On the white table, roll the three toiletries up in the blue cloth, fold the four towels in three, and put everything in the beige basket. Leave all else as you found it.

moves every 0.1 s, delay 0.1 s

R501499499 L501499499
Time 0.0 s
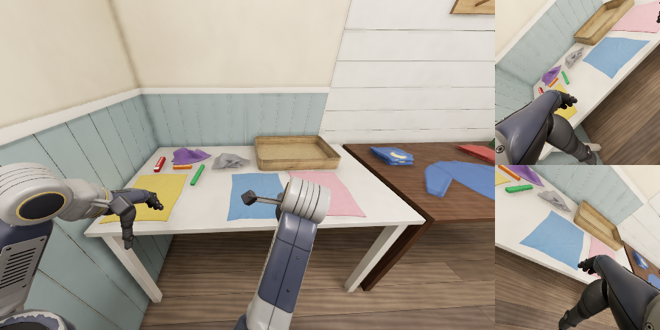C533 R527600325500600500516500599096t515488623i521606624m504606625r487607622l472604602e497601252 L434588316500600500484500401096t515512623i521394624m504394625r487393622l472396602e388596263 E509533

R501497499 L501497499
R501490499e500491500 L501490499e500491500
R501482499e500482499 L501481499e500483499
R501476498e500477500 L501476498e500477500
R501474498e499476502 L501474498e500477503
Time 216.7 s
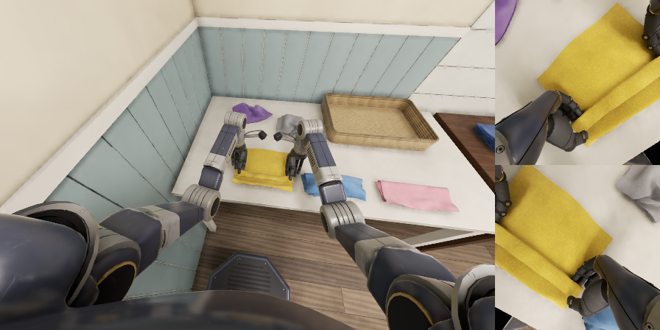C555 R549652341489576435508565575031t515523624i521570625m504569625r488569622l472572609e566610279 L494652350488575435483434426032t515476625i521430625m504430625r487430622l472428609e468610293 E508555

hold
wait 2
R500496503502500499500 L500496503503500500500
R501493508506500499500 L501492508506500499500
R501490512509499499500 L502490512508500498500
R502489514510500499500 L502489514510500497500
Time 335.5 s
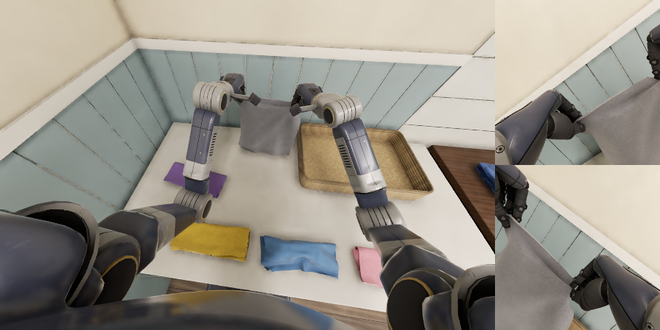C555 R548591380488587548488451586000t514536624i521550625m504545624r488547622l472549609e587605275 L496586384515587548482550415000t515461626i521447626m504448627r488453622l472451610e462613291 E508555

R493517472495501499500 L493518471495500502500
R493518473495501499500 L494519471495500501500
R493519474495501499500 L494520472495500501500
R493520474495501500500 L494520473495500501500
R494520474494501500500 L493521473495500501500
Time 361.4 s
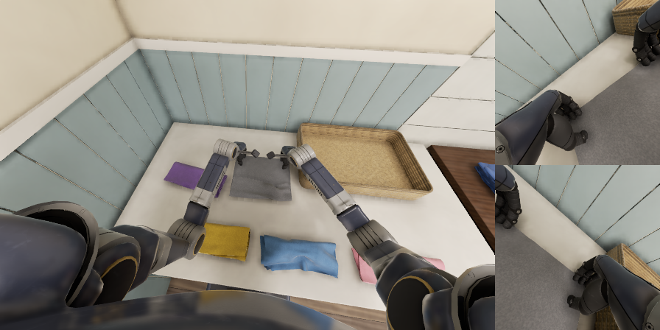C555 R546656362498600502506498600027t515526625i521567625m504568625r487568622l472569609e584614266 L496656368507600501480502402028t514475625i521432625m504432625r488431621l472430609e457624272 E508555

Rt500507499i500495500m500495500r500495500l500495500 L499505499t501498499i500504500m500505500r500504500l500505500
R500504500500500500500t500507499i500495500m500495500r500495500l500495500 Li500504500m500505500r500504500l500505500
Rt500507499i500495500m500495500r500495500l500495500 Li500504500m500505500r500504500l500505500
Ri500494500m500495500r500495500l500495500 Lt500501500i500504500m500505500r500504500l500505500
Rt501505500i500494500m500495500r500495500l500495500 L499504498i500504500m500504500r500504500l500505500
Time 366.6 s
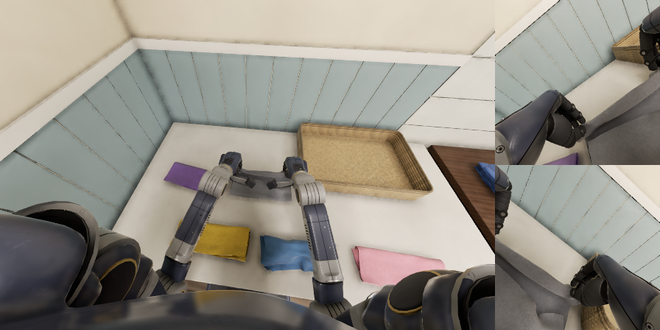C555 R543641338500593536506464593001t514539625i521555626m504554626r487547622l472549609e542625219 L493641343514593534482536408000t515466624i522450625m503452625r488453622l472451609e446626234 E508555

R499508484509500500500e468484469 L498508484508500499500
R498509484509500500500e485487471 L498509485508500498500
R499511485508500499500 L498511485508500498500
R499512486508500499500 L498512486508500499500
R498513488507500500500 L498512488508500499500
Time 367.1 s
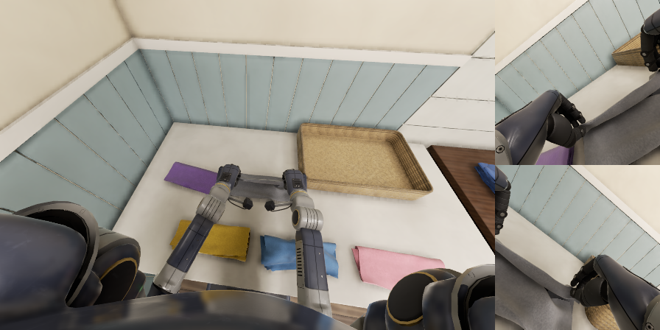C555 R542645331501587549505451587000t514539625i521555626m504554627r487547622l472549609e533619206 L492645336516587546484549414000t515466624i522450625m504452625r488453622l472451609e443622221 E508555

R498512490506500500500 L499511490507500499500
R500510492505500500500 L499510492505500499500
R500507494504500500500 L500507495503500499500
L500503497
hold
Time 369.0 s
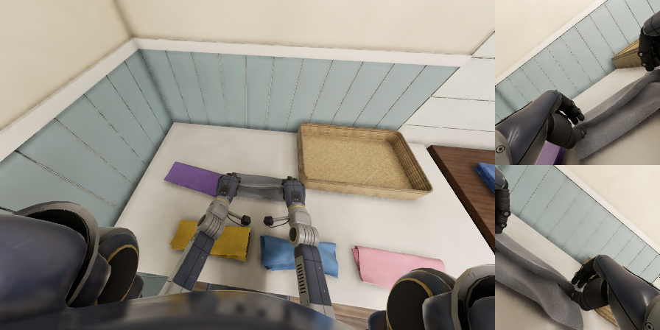C555 R542651327501581559505441581017t515531624i521564626m504564626r486566624l470566611e537617199 L491651331519581556484559421019t515471624i521438626m504438626r486437623l471435610e448618210 E508555

Ri500508500m500508500r501505498l502507499 Lm500491499r501493498l501492499
Ri500504500 Li500498500r501496499l501495499
Rt500499500
hold
hold
R499496500496500500500 L499497500497499501500
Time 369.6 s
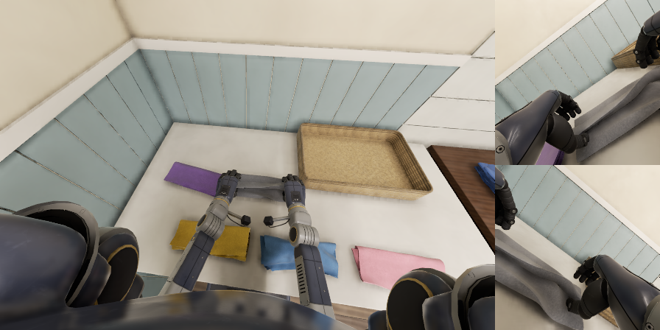C555 R542651327501581559505441581040t515519624i521574626m504575626r487575621l472576610e537617198 L491651331519581556484559421040t515481625i521426626m504425625r488426622l473423609e449618210 E508555

R499493500493500500500 L500493501494499501500
R500491501490500500500 L501491502491500501500
R499490502488500500500e495505514 L501491502488500502500
R500490503487500500500e502508518 L501490503487500503500
R501492502487500501500e505510521 L502491503487500503500
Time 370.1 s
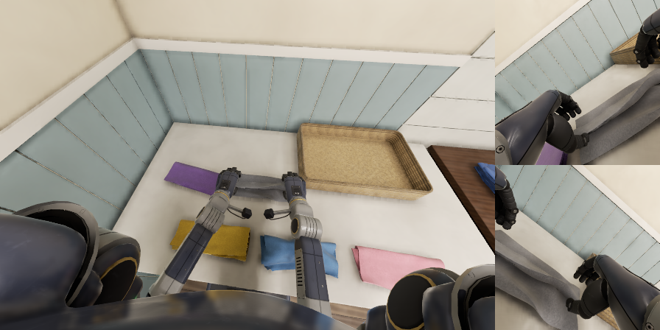C555 R542647327501590544505456590040t515519624i521574626m504575626r487575621l472576610e533619205 L491647332516589542483545412041t515481625i521426626m504425625r488426622l473423609e441622221 E508555

R502493503487500501500e511513525 L502492503487500502500
R501493504487500500500 L501493503487500502500
R500494504488500500500 L501495503488500503500
R501496503490500501500 L501496503489500502500
R501498502492500501500 L500497503492500501500
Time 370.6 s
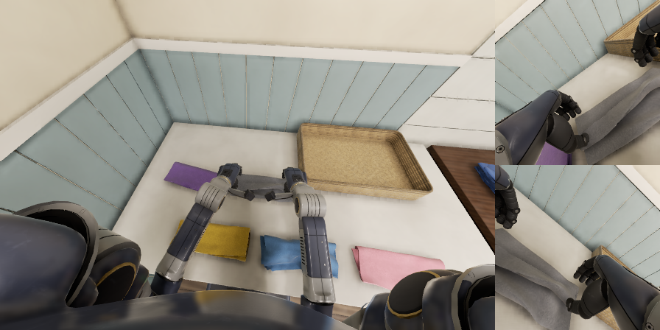C555 R542644328500597523506477597040t515519624i521574626m504575626r487575621l472576610e541625217 L492644333511597522482524405041t515481625i521426626m504425625r488426622l473423609e444626232 E508555

R500498501494500500500 L500498502495500501500
R500499500497500500500 L500499500497500501500
hold
hold
hold
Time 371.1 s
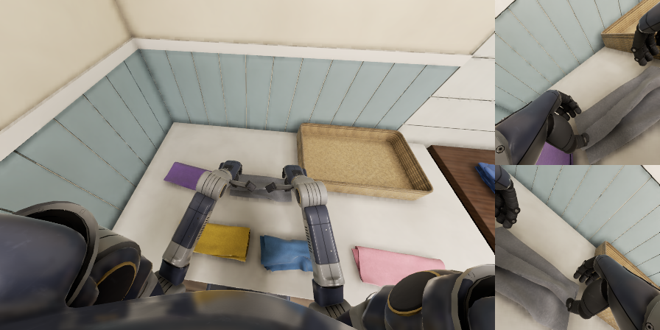C555 R542644329500599514506486599040t515519624i521574626m504575626r487575621l472576610e552627225 L492644334510599512481514403041t515481625i521426626m504425625r488426622l473423609e447627238 E508555

R500499499
hold
R500499499
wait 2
R500499502497499501500 L500499500497500501500
R500500504493499501500 L501499500494500501500
R502501506491500501500 L502500500491500502500
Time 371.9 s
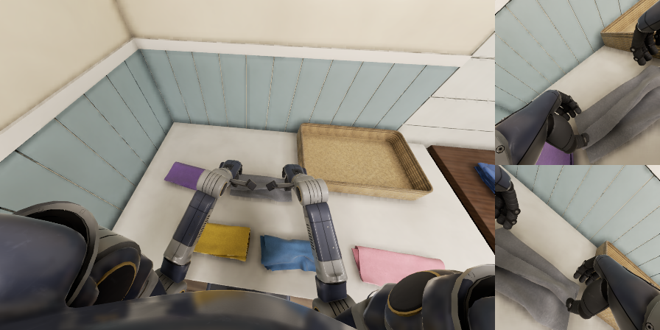C555 R542643329499599511505489599040t515519624i521574626m504575626r487575621l472576610e555628227 L492643334509599509481511402041t515481625i521426626m504425625r488426622l473423609e448627240 E508555

R502501507489500501500 L501501500489500502500
R501501506488500501500 L501502500489499502500
R501501505489500501500 L500502500489499502500
R500502503489500501500 L500503499489500502500
R500504502489500501500e515489525 L500505499489500502500
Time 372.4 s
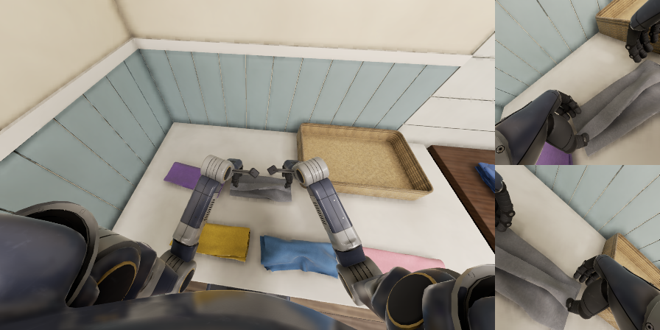C555 R543645332496599487505513599040t515519624i521574626m504575626r487575621l472576610e576623249 L492645333505599487482488402041t515481625i521426626m504425625r488426622l473423609e453628253 E508555

R500510501491500501500e509493516 L500510499491500502500
R500515499493500501500e503498506 L499515497493500501500
R499511494496500500500 L499511494496500501500
R498503490498500500500 L498504491498500501500
R497499485 L498500487499500500500
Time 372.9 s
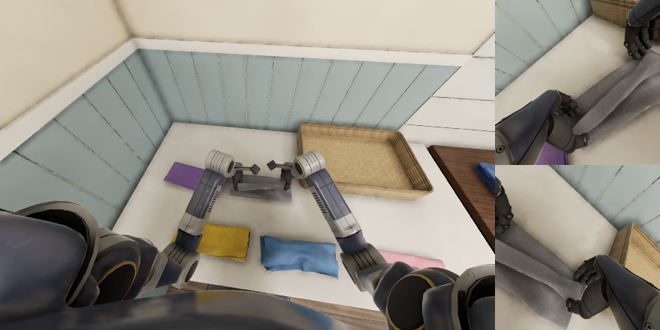C555 R542650330495597476505524597040t515519624i521574626m504575626r487575621l472576610e578621252 L492650331502597476482476404041t515481625i521426626m504425625r488426622l473423609e454627256 E508555

R497498481 L498499485
R497497481 L498498484
R497496482 L497497484
R498495483 L497496485
R498495484 L498495485
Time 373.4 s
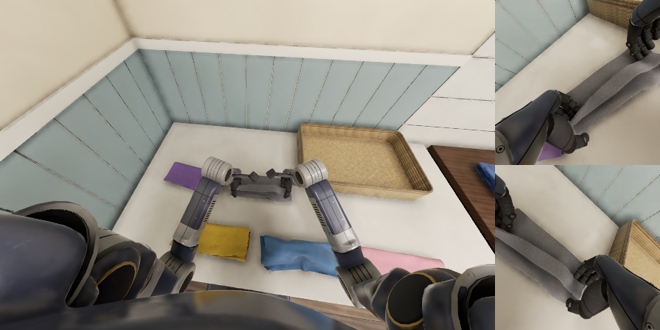C555 R541648321495597476505524597040t515519624i521574626m504575626r487575621l472576610e574624245 L491649323502597475482476405041t515481625i521426626m504425625r488426622l473423609e451628250 E508555

R497496483 L498495485
R497497481501499500500 L498497484501500500500
R497498479 L497498483
R497499479502500500500 L497498483502500499500
R497499483 L498498486
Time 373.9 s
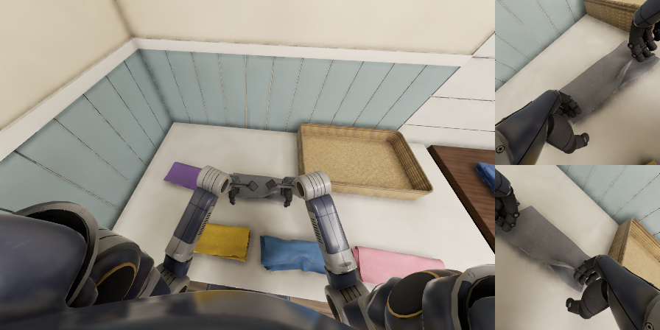C555 R539647310495597478505522597040t515519624i521574626m504575626r487575621l472576610e560628230 L489648314503597477482478404041t515481625i521426626m504425625r488426622l473423609e448627241 E508555

R498498488502500499500 L498497490502500500500
R500495495505500499500 L499494496505500500500
R500493499508500500500e468495481 L501491500507500499500
R500490501508500500500e475495485 L501489504508500498500
R501488503507500499500 L501488506508500498500
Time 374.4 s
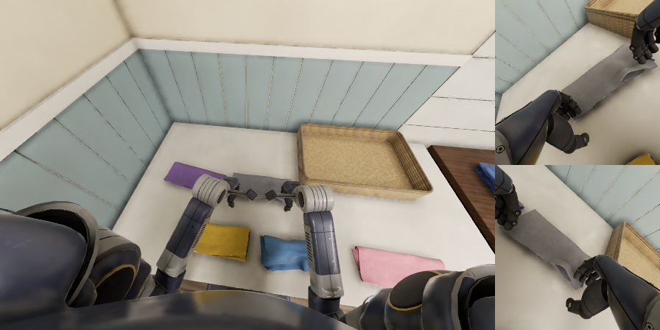C555 R539644308495599488505512599040t515519624i521574626m504575626r487575621l472576610e544626220 L489644313505599487482488402041t515481625i521426626m504425625r488426622l473423609e445627236 E508555

R501489504506500499500 L501489507506500499500
R501492504504500500500 L501492506504500500500
R501496502502500500500 L501495503
hold
hold
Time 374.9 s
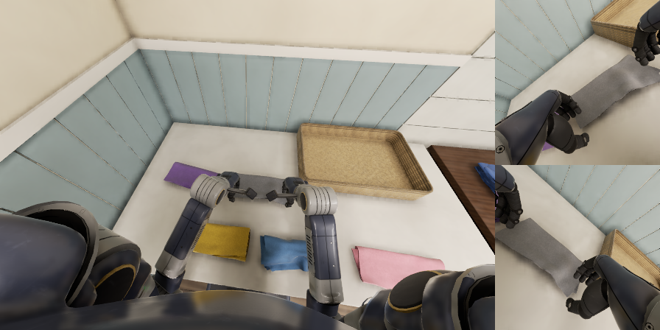C555 R539641310496600494505506600040t515519624i521574626m504575626r487575621l472576610e544626220 L490640316506600494482495402041t515481625i521426626m504425625r488426622l473423609e445627236 E508555

L499500499
R499500500501500500500t500496500i500504500m500504500r500504500l500504500 L500501500t500503500i500497500m500497500r500496500l500497500
R499502503504500500500t500489500i500511500m500511500r500511500l500511500 L501503505503500499500t500511500i500489500m500489500r500489500l500491501
R499505505507501501500 L503505510507501498500l500492501
R499510506509501501500 L503509512510502498500
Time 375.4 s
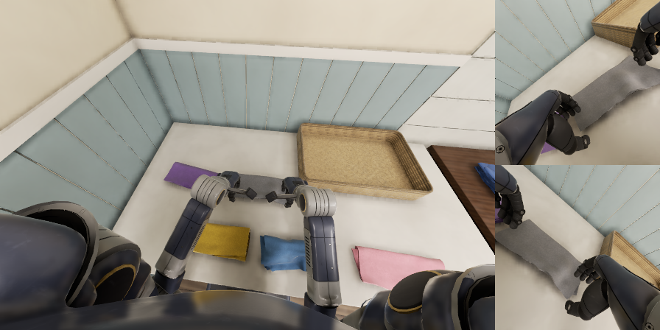C555 R539641312496600498505502600054t515512624i521582626m504582626r487582621l472585610e542625218 L490641318507600497482498402054t515487625i521419626m504419625r488418622l473416610e445627236 E508555

R499514507511501500500 L502514512511502498500l500497499
R500516506510501500500e485489479 L502517509509501498500
R501518504507501500500e496494485 L502518506506501499500
R501518503e500497491 L501518503504500499500
R500517501e499498495 L500517501
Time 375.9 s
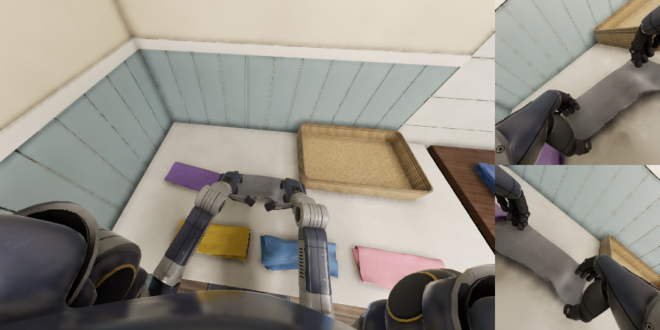C555 R539650316496599514507486599062t515508624i521585626m504586626r487586621l472587610e533620208 L492650324510599511479513403062t515492625i521415626m504415625r488415622l473412609e443625229 E508555

R500514500 L500514500
R500510499 L500510499
L500504499
R500501499 L500501499
hold
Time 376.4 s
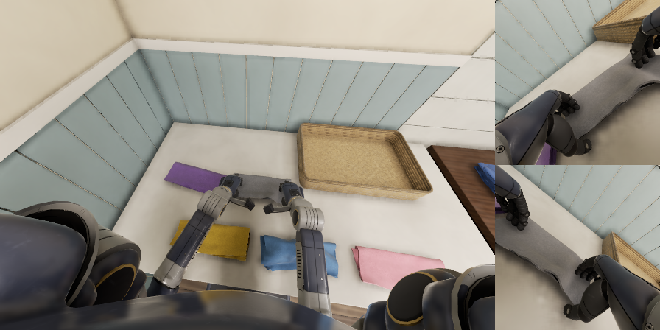C555 R539656316496599514507486599062t515508624i521585626m504586626r487586621l472587610e533620207 L492656325510599513480515403063t515492625i521415626m504414625r488415622l473412609e442624227 E508555

hold
Rm500499499
hold
hold
R500501500 Lm501501500
hold
hold
Rm501500501
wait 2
R501500499 L501502500m500501500
R501501499 L501503500499501501500
R501502499i499500499 L501504500t500499500
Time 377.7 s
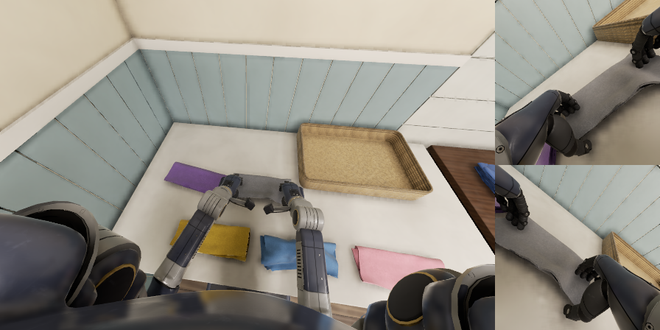C555 R539656316496599514507486599062t515508624i521585626m505585625r487586621l472587610e533620207 L492656325510599512479514403063t515493624i521415626m504415625r488415622l473412609e442624227 E508555

Rm499500500 L501505500
R500502500500500500500
R500502500 Li501500499m499500500
Ri501500501 Lt500498500
Rm500499500
Rt500502500i501497500m500498500r500498500l500499500 Lt501497500i500502500m500502500r500501500l500503500
R500502500501500500500t500506500i500495500m500495500r500495500l500496500 L500504500501500500500t501494500i500506500m500505500r500505500l500506500
R500502500502500500500i500495500r500495500 L500504499502500500500l500506500
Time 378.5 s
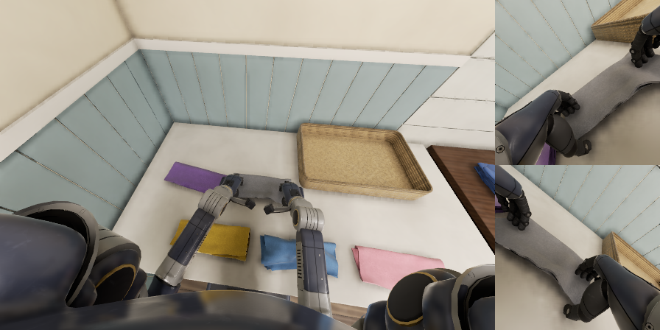C555 R539656316496599514507486599062t515508624i521585625m504585625r487585621l472587610e533620207 L492656325510599511479513403063t514493624i521415625m504415625r488415622l473413609e442625228 E508555

R500502500502500500500i500495500m500495500r500495500l500497500 L500504499503500499500i500506500m500505500r500505500l500506500
R500502499502500500500t500505500i500495500m500495500r500495500l500497500 L500505500503500499500i500505500m500505500r500505500l500506500
R500502499502500500500i500495500m500495500r500495500l500497500 L499505500503500500500t501494500i500505500m500505500r500505500l500506500
R500503500502500500500t500504500i500495500m500495500r500495500l500497500 L500505500503500500500i500504500m500505500r500505500l500506500
R500503501502500500500t500505500i500495500m500495500r500495500l500497500 L500505500503500499500t500494500i500504500m500505500r500506500l500506500
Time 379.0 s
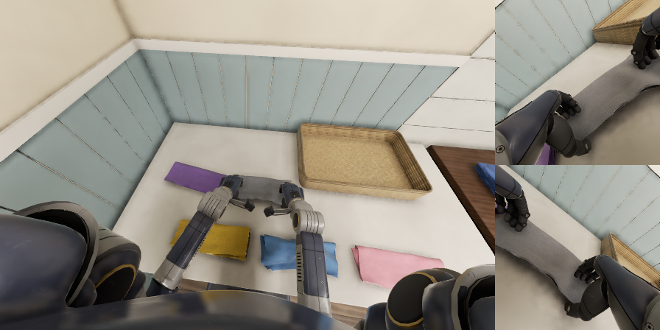C555 R539656316496598518507482598050t515513624i521577625m504579625r487577621l472581610e532619205 L492656325510598515479517404054t515491624i521423625m504422625r488423622l473423609e441624226 E508555

R500504501503500499500i500495500m500495500r500495500l500497500 L500505501503500499500t500493500i500504500m500504500r500506500l500505500
Rt500505500i500495500m500495500r500495500l500497500 L499505501503500500500m500504500r500506500l500505500
R500504500502500500500t499505500i500495500m500495500r500495500l500497500 L499505501503500500500i500503500m500504500r500506500l500505500
R499505499503500500500i500495500m500495500r500495500l500496500 L499504500503499499500t501493500i500503500m500504500r500506500l500505500
Rt499505500i500495500m500495500r500495500l500496500 L499504500504499499500t500492500i500503500m500504500r500506499l500504500
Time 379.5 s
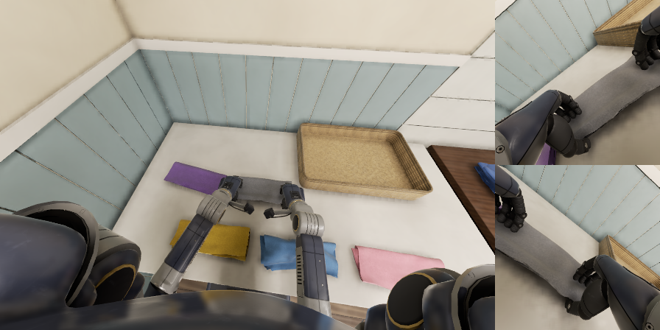C555 R540655317497597523507477597037t516518624i521569625m504571625r487569621l472576610e531617203 L492655325512598519479521405046t515489624i521429625m504429625r488432622l473433609e440623223 E508555

R497505497502500500500t500504500i500495500m500495500r500495500l500496500 L499504499504500500500i500503500m500505500r500506499l500504500
Rt500504500i500495500m500494500r500495500l500495500 L499505499503500500500t500494500i500503500r500506500l500504500
R495505496502500500500t499504500i500495500m500494500r500495500l500495500 L499505499504500499500t500494500i500503500m500505500l500504500
Rt499504501i500494500m500494500r500495500l500494500 L498504498t500493500i500503500m500505500r500505500l500504500
R499498498500500500500t499504500i500495500m500494500r500495500l500494500 L499499498500500500500i500503500m500505500r500506500l500504500
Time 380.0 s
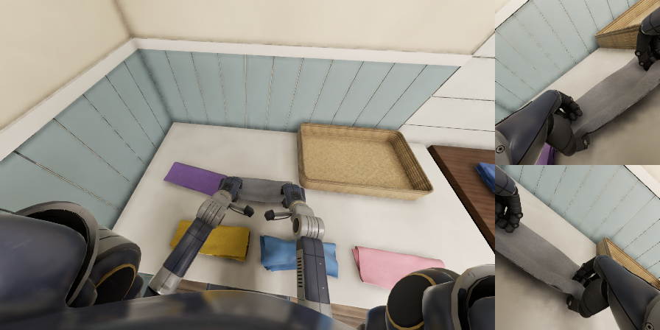C555 R541655317498596527507473596025t516523624i521562626m504564626r487562621l472569610e530617201 L492655324513596523479526406036t515484624i521433625m504434625r488440622l473438609e439622220 E508555

Rt500505500i500494500m500494500r500495500l501494500 Lt500494501i500503501m500505500r500506500l500504500
Rt500506500i500494500m500494500r500495500l501494500 Lt500494501i500503501m500506500r500506500l500504500
Rt500506500i500494500m500494499r500495500l500494500 Lt500494500i500505500m500506500r500506499l500504500
Rt500506500i500493499m500493499r500495500l500494500 Lt500492499i500507499m500507499r500506499l500504500
Rt500508499i500492498m500493499r500494500l500494500 Lt499491500i500507500m500507499l500505500
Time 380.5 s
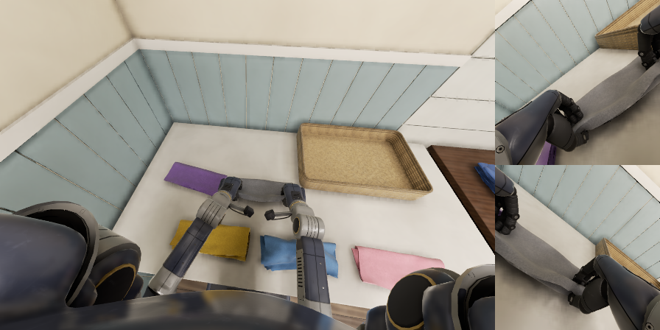C555 R541655318498596527507473596012t515529625i521555626m504557626r487555622l473560610e531617202 L492655324513596523479525406023t516477625i521437626m504440626r488449622l473445609e439622221 E508555

R499501498t500504499m500494499r500494500l500494499 Lt499493500i500505500m501507499l500505500
Ri499497499m500493499l500494499 Lt499493500i500506500m501507499
Rt500510498i499496499m500497498l500495500 Lt499491499i499507499m500508498
Rt501515497i499494498m500497498 Lt499495499i499508499m500503498
Rt501518496i499492497m500496497 Li499508498
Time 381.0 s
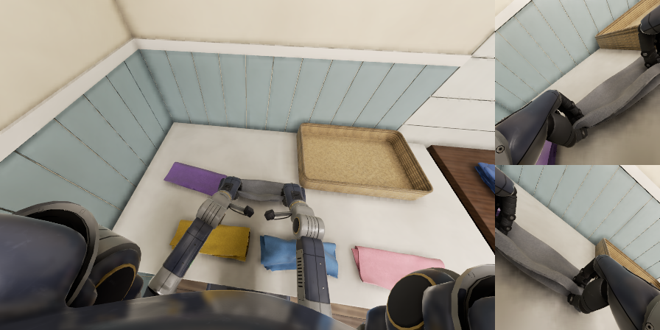C555 R541655318498596528507472596009t515528625i521552626m504552627r487548622l472550609e531617202 L492655325513596524479526406011t515471626i522444627m504445627r488452621l473451609e439622221 E508555

Lt500490498i500505498m501505498
Ri499492497 Lt501485497i500506498m500506498
Rt501517495m500495498 Lt501481495i499508497m500507498
R500502498498500500500t501518495i499491497 L499501499499500500500t501482495
R500502498497500500500 L499501499498500501500t501482495m501507497r500501500
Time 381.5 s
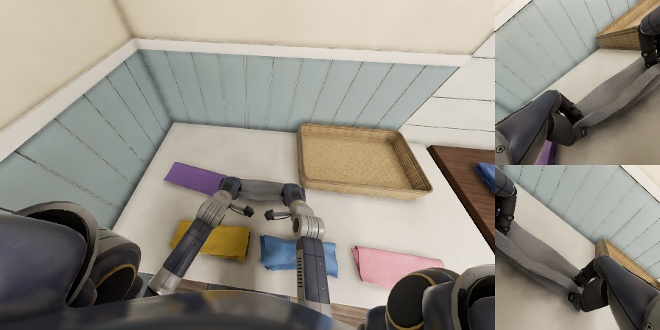C555 R541655318498596528507473596007t515530625i521552626m504552626r487548622l472549609e531617202 L492655324513596523479526406008t515469626i522446626m503446627r488452621l473451609e439622221 E508555

R500502499496500500500 L499501499497500501500i499509497
R501502500496500501500i500491496m501494497 L499502500497500501500
R501502500496500501500 L500502500497499501500
R501502500496500500500 L500502499497499501500
R500502499497500500500i499490497
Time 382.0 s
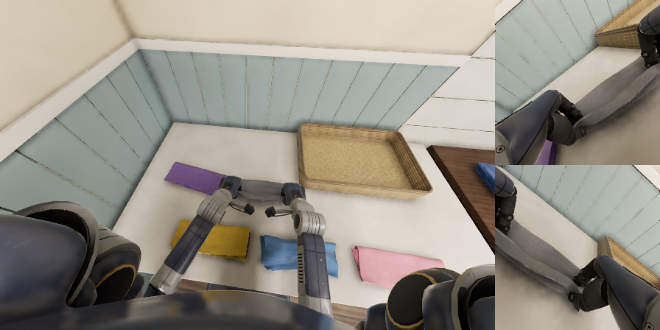C555 R541655318497598522507478597006t515531625i522552626m504552626r487548622l472549609e532619205 L492655325511597520479522405007t515468625i521446627m504446627r488452622l473451609e440623224 E508555

hold
L499502499499500500500
hold
Rt501518495
hold
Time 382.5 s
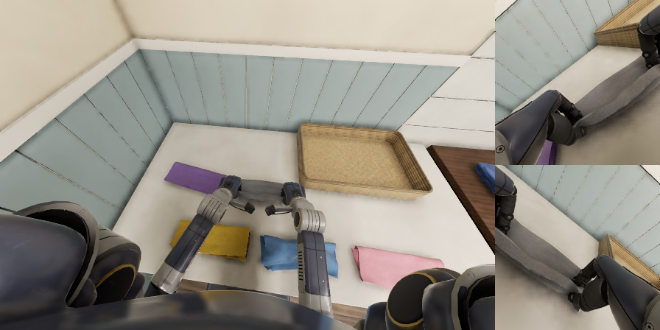C555 R541655318497598520507481598006t515530626i522551626m504552626r487548622l472549609e533619206 L492655325511598518480520404007t515468625i521446627m504446627r488452622l473451609e440623224 E508555

hold
R501499501498500501500t501520494i498490496m500494497 L500499501498500501500t501481494i499511496m501508497
R501495503497500501500t501521494 L500495504496500501500t501480494
R501491506496500500500 L500491507495500501500
R502489508496500500500 L501488509496500501500
R503489509i499489496 L501488509497500501500i500511496
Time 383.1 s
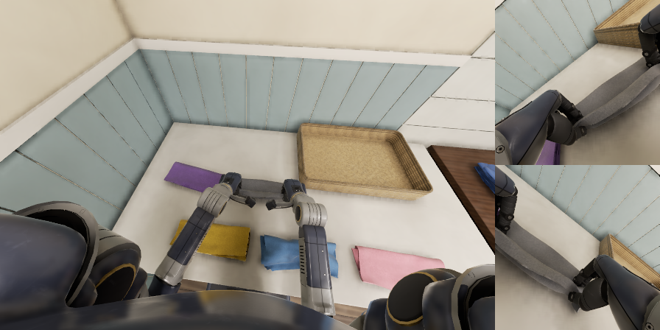C555 R541652320496599515507485599005t515531626i521551626m503552626r487548622l472549609e536622210 L492652327510599513479515403006t515467626i521447626m505448627r487452622l473451609e442625228 E508555

R502489508499500500500m501493498 L501489510m500508497
R501489508499500500500 L501489510499500500500
R502489509499500500500t501521493m501493497 L501490510t501479493m500508496
R502491510t501522493i498489496 L502491511499500500500i498511496
R502492511499500501500 L502491512
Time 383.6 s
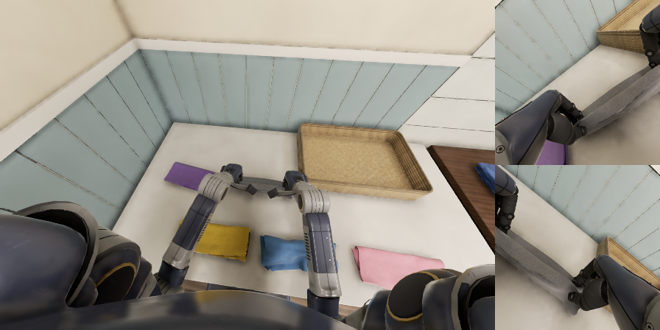C555 R542646325496599512507488599005t515531626i522550626m504551626r487548622l472549609e545626219 L493646332509599510479512403005t516468626i522447626m504448627r487452622l473451609e446627237 E508555

R502492511498500501500 L501492511499500501500
R502493510 L501493510
R501495507 L501495508
R500497504 L500497505
R500498502 L500498502
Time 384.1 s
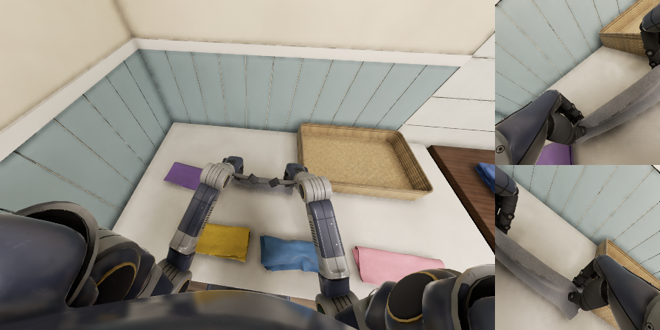C555 R543643330495599511508490599005t515531626i521550626m504551626r487548622l472549609e557628229 L494643338508599508479510403005t516468626i521447626m504448627r487452622l473451609e450628245 E508555

hold
hold
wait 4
R501499498
hold
hold
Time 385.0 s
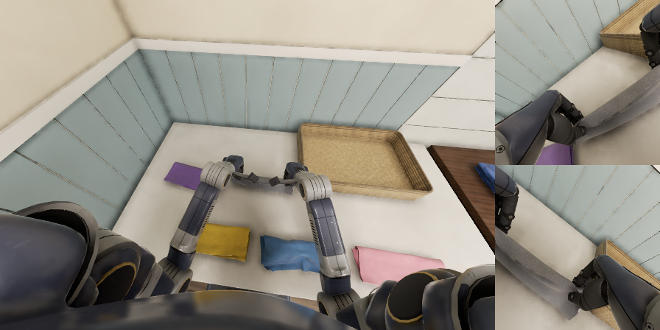C555 R543643331495599511507490599005t515531626i521550626m504551626r487548622l472549609e558628230 L494643338509599509479510403005t516468626i521447626m504448627r487452622l473451609e450628246 E508555

hold
hold
R500491500 L499490500
R500481502501499499500 L499481502501500499500
R500474504 L500474504
R501471506502500500500 L501471506502500500500
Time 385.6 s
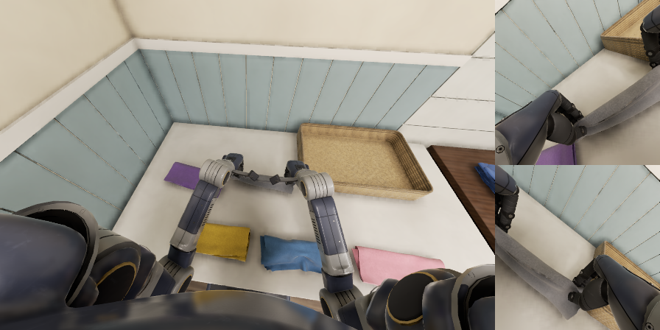C555 R543639331496599511507489599005t515531626i521550626m504551626r487548622l472549609e561628233 L494639339509599509479511403005t516468626i521447626m504448627r487452622l473451609e451628248 E508555

R501472508502500500500e525494528 L501471509502500500500
R501475510502500500500e524492529 L501474510502500499500
R502478513503500500500 L501477512503500499500
R502479516503500500500 L502479515503500500500
R503480519503500500500 L503480519503500500500
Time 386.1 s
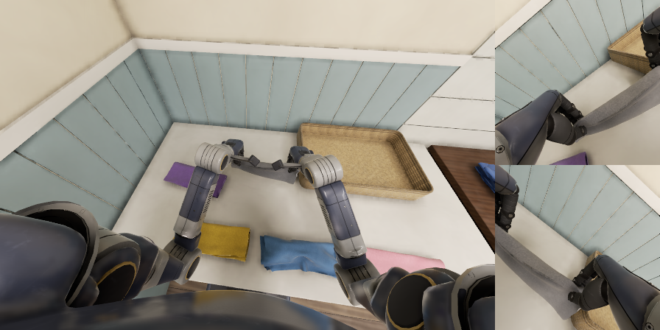C555 R544624337496599516507485599005t515531626i521551626m504551626r487548622l472549609e574624247 L495624345510599513479515403005t516467626i521447626m504448627r487452622l473451609e455627259 E508555

R504481522503500500500 L503482523503500499500
R504483525503500500500 L503483526503500499500
R504485528503500499500 L503485528503500499500
R504487528503500500500 L504488528503500499500
R504490526503500500500 L504490526503500500500
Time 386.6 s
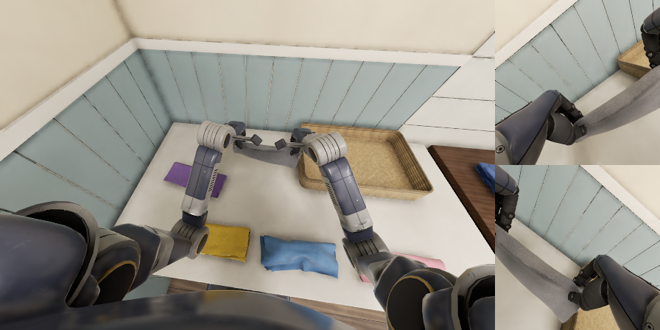C555 R546614352497598521507479598005t515531626i521551626m504551626r487548622l472549609e581615264 L497614360512598519479521404005t516467625i521447627m504448627r487452622l473451609e460622276 E508555

R503493521503500500500e506490514 L503493521
R502496515 L502495515502500499500
R502498507 L501497507
R500498501
L499499499
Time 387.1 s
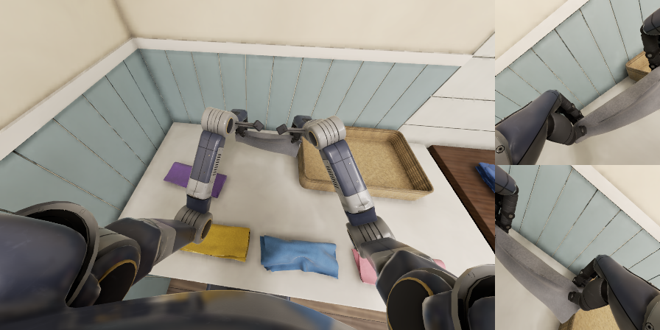C555 R548611361496597523507477597005t515531626i521551626m504551626r487548622l472549609e583612269 L499611369512597521479523405005t516467625i521446627m504448627r487452622l473451609e462619281 E508555

hold
hold
R500500499
hold
hold
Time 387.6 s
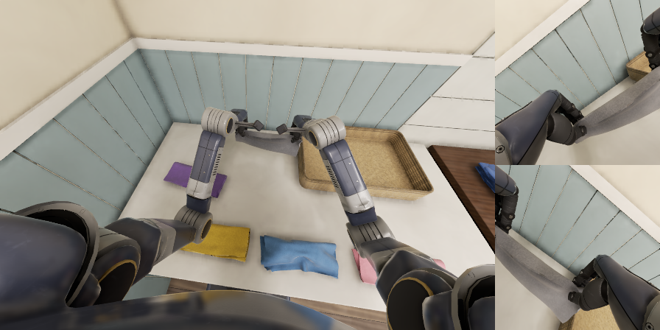C555 R548611361496597524507477597005t515531626i521551626m504551626r487548622l472549609e583612269 L499611369512597522479524405005t516467625i521446627m504448627r487452622l473451609e462619281 E508555

hold
hold
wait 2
B500498500
B500491500
B500481500
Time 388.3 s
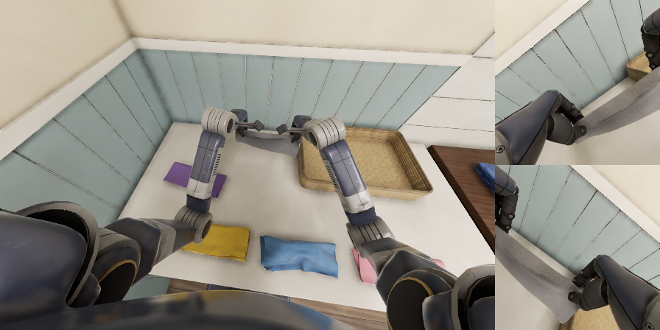C555 R548611361497597524507477597005t515531626i521551626m504551626r487548622l472549609e583612269 L499611369513597522479524405005t516467625i521446627m504448627r487452622l473451609e462619281 E508555

B500471501
B500462501
B500454500
B501448500
B501443501
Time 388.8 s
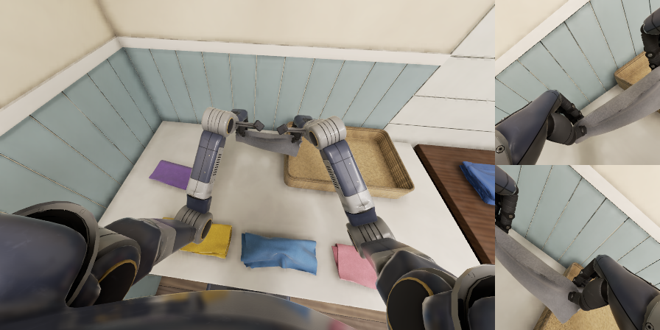C555 R548611361497597524507477597005t515531626i521551626m504551626r487548622l472549609e580612269 L499611369513597522479524405005t516467625i521446627m504448627r487452622l473451609e459619281 E508555

B500439501
B500437500
B500437500
B500438501
B501440501
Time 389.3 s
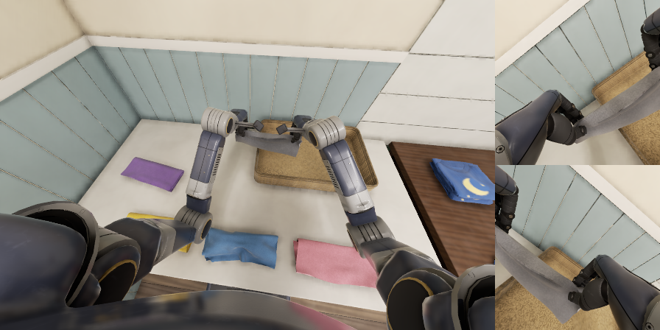C555 R548611361496597524507477597005t515531626i521551626m504551626r487548622l472549609e579612269 L499611369512597522479524405005t516467625i521446627m504448627r487452622l473451609e458619281 E508555

B501444501
B500450500
B500458500
B500466500
B500475501
